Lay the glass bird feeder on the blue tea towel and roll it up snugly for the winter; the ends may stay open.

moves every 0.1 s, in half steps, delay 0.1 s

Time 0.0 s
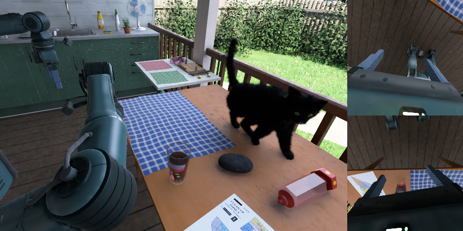C532 R459597361501600500439500579110e480554290 L387579429500600499561500421110e315537422

hold
L499500501
L495498510500498497500
L489496524502494493500
L480496540505490490500e473518501
L473496556505488487500e465524500
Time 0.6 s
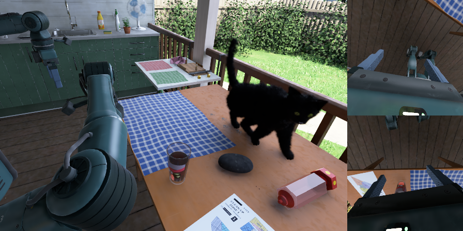C532 R459597361501600500439500579110e480554290 L386579432502600500562498422110e313539422

L465496568505484485500e456536503
L457502579505482482500e452550507
L449510586503482480500e450560508
L448520590503482480500e453570511
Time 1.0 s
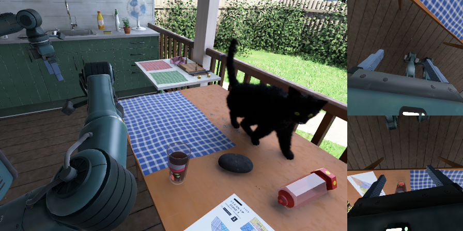C532 R459597361501600500439500579110e480554290 L379579445513599503570493429110e304546423

L448534593503480480500e459582514
L452548592502482482500e470588517
L462562588502486484500e481594521
L476574583502490487500
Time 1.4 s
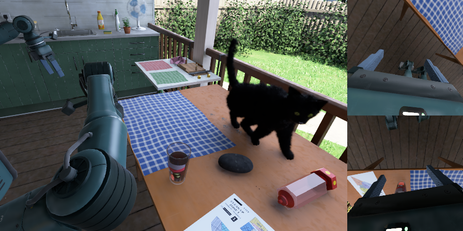C532 R459597361501600500439500579110e480554290 L369585464526596507577483438110e296563426

L496584575499494490500e510596529
L518588566499498493500e530590532
L539586554502502496500e546584537
L558582544503506500500e558574536
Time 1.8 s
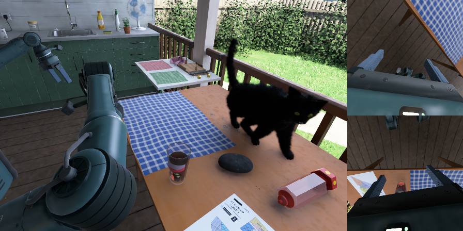C532 R459597361501600500439500579110e480554290 L369602479534594507578476442110e298583432

L577568535507512502500e571562535
L587552525510516505500e577546532
L591540518513516507500e578532528
L590524514515516508500e577520524
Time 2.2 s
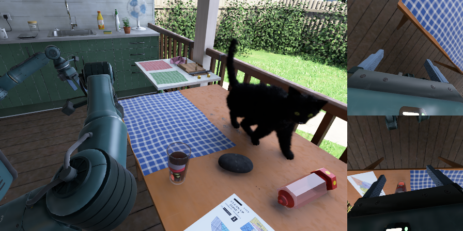C532 R459597361501600500439500580110e480554290 L384616486534594508573480434110e312597439

L586514507515516508500e573512519
L579504502515514508500e567500516
L569498501514512506500e558496512
L555494500513512505500e546494508
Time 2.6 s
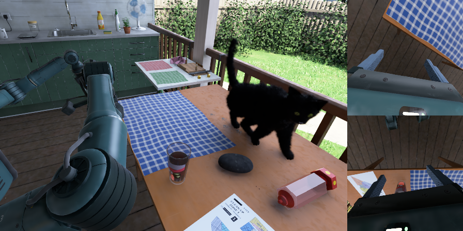C532 R459597361501600500439500579110e480554290 L403620488529594515566492425110e328599443

L541494500510510505500e535494505
L527494499508506503500
L513496499
hold
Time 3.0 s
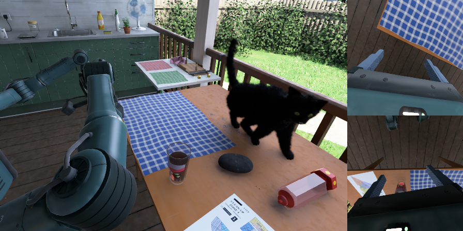C532 R459597361501600500439500579110e480554290 L412618488527594520560500420110e336598444

hold
hold
B503500500
B511498499
B522496498
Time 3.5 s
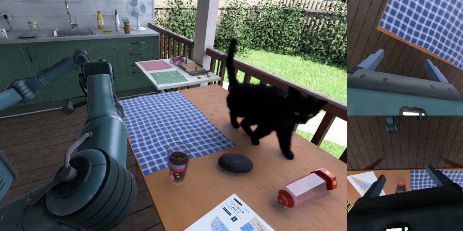C532 R459597361501600500439500579110e480554290 L412618488527594521560500420110e336598445

B535494497
B545493497
B554492496
B561491496
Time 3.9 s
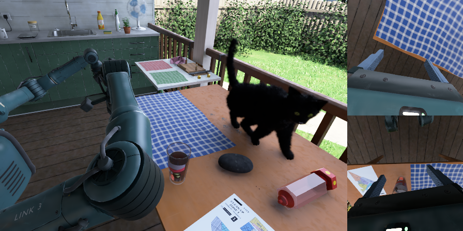C532 R471597367501600500440500580110e491554295 L425618494528594521560500420110e349598451

B565490495
B567489495
B566489495
B563490496
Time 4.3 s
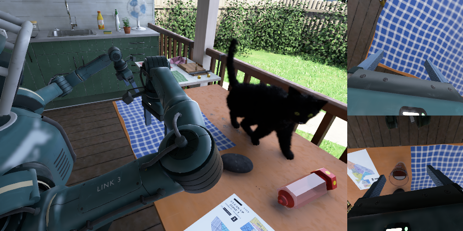C532 R495597378501600500441500581110e515554306 L452618506528594520558500419110e374598464

B558491496
B552492496
B543493496
B532495498
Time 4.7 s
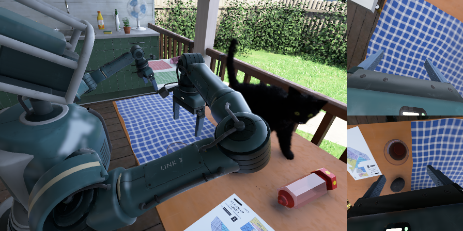C532 R519597389500600500442500581110e537554316 L476618516528594520557500418110e398598475

B520497499
hold
hold
hold
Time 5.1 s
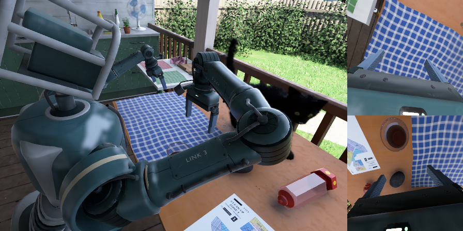C532 R528597393500600500442500582110e546554320 L486618521528594520557500418110e408598480

L500500500
hold
hold
hold
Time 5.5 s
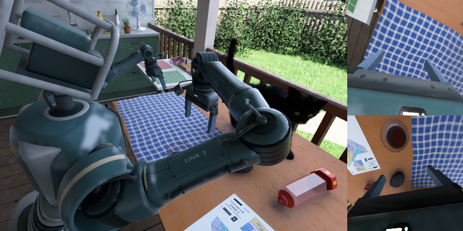C532 R527597392501600500442500582110e545554320 L485618520528594520557500418110e407598480

R529504473503534497500
R557510444504568493500
R571512427507584493500
R569512430509582495500e501506414
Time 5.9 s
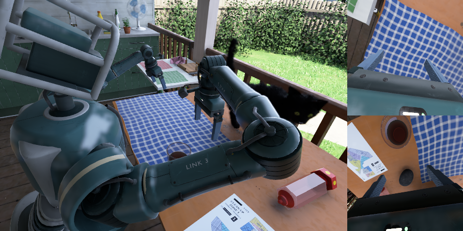C532 R535598385504600502470499595110e546554313 L486618520528594520557500418110e408598480

R570512431509582495500e497508415
R571510430509584495500e494512421
R573512431510584496500e492518425
R573512434511582498500
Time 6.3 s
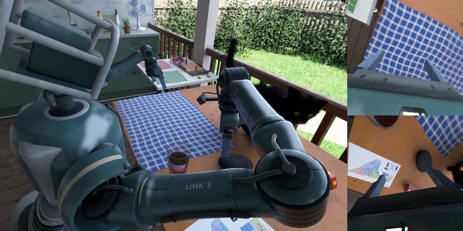C532 R549600370510599505529492595110e546556295 L486618520528594520557500418110e407598480

R577514439513584496500
R581516446514584495500
R585520453516582496500
R587522462517582498500e492518469
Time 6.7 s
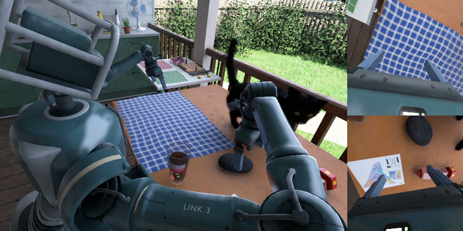C532 R566603358516598508578482560110e544562282 L486618520528594520557500418110e407598480

R593524473518582499500e498512486
R595524484518580499500
R595530496520580501500
R593530506520578501500
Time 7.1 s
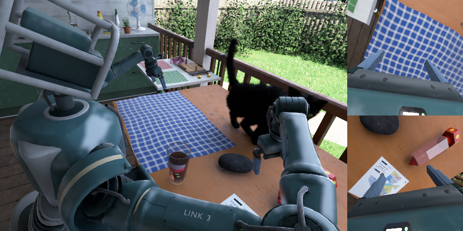C532 R585608353521597511598478504110e544565278 L485618520528594520557500418110e407598480

R593530517521578502500
R591530524523578501500
R590532528524580502500e519506559
R590532528524578502500e519506567
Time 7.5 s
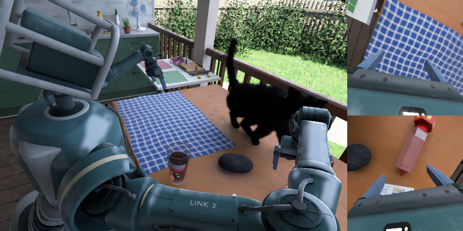C532 R605615356526596512584484447110e547567286 L486618520528594520557500418110e407598480

R591530530525578504500
R585528529524572502500
R553518521517546501500
R519506512507518499500
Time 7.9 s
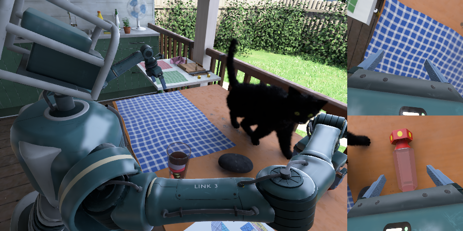C532 R623621361530594514545499411110e551570301 L486618520528594520557500418110e408598480

hold
R499500501
R499508501
R498542504
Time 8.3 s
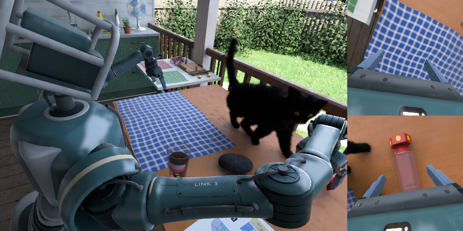C532 R624621362531594514542500409110e552571303 L486618520528594520557500418110e408598480

R500580506500502500500
R498598504
R499592501500500500490
R500574500
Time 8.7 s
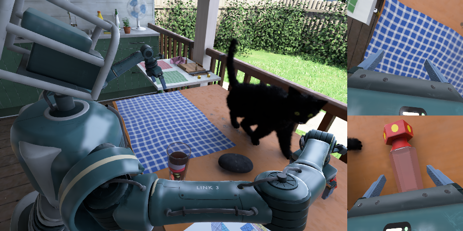C532 R624637363531594514541500409110e553577303 L486618520528594520557500418110e408598480

R500558500
R500530500
R499510499
hold
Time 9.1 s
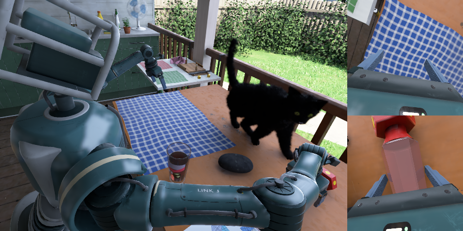C532 R624647363531594514541500409100e553582304 L486618520528594520557500418110e408598480

R500500500501500499460
R500500500500500500460
R500500500500500500460
R501500501500500500460
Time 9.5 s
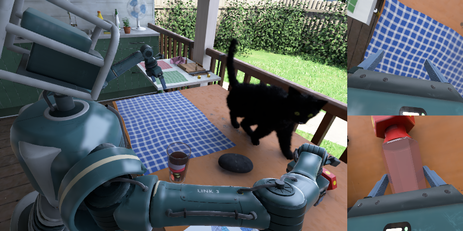C532 R624647363531594514541500409087e553582304 L486618520528594520557500418110e408598480

R500500500500500500466
hold
R500500500
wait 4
R500474500 L502498465497502503495
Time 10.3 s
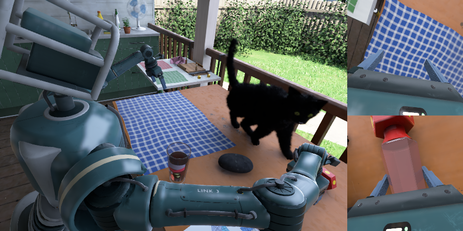C532 R624647363531594514541500409083e553582304 L486618520528594520557500418110e408598480

R496446498 L506496428497504506490
R487416495 L507496408496506507500
R473406492 L506496410494504508494
R454410486e485450449 L507496408494504508500
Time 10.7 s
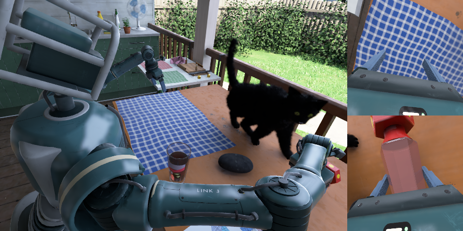C532 R622635362531594514541500409083e553578301 L486617506525595517555501416096e407599480

R433426478e481456436 L507496411494506508494e507492502
R419440472501502501500e477468429 L506496410494506508500e504480502
R412446473e475478430 L506496410494504508495e507472504
R412450473e474484434 L507496411494504508500e511470503
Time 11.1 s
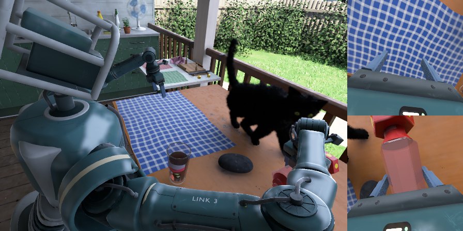C532 R608620357532594514540500409083e549569289 L487616487520597513552501415085e408597480

R410452475 L507496411494506508495e517470503
R409452479 L508496410494506505500e521468502
R406452487 L507496408494506505495e525468501
R405454501 L507494411494506508500e534472501
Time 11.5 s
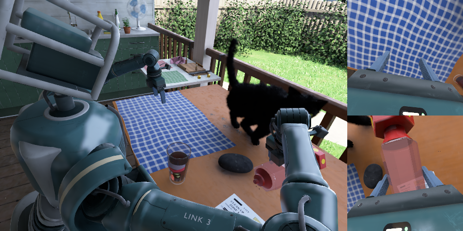C532 R589611352532594514540500409083e543567276 L489616469515598510549501413075e411591481

R405460513e493494493 L507494411494506508495e540470498
R407468530e497476511 L507496411494504508500e540464496
R411470545 L506494410493504507495e545468493
R416478563500502500500 L506496410493506507500e551474490
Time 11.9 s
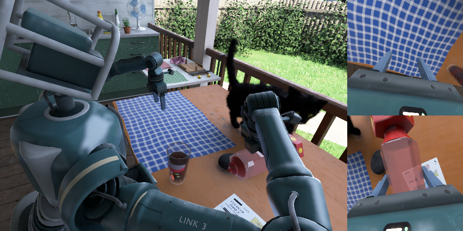C532 R569603356532594514540500408083e541564274 L490614450509599506546501411065e419584480

R424486571 L507496411494506508495e554470487
R430488577 L507494411496504507500e559470483
R431492579 L507494411496504507495e561478481
R433492580 L507494411494506508500e564484478
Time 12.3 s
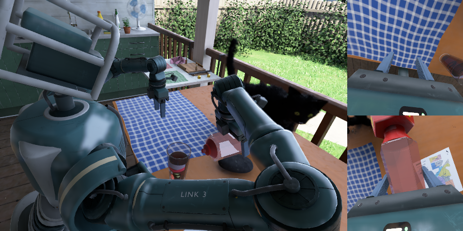C532 R554600371532594513539499408083e543554287 L491613431504600503543501410055e430578478

R437492576 L507496417494506508500
R460494548 L503498448
L501498480
hold
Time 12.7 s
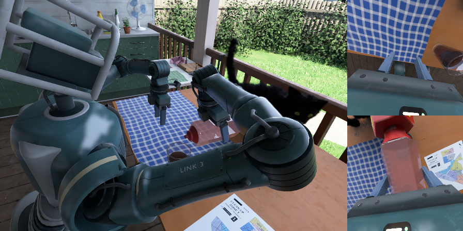C532 R543599383532594513539499408083e543548303 L491613418500600501540501408054e442575473

hold
hold
hold
hold
B500502500
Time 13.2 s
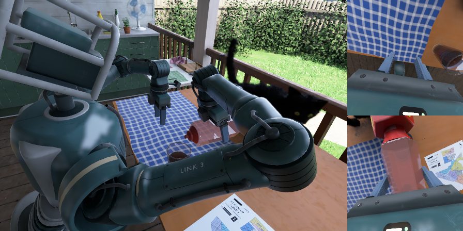C532 R543599383532594513539500408083e543548303 L491613418500600500540500408054e442575473

B500506500
R499498501 B501509500
B502511500
B503514500
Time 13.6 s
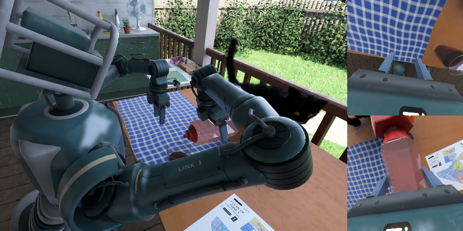C532 R542599385532594513539500408083e542548304 L490613419500600500540500408054e441575475

B503516500
B503519500
B503522500
B504524500
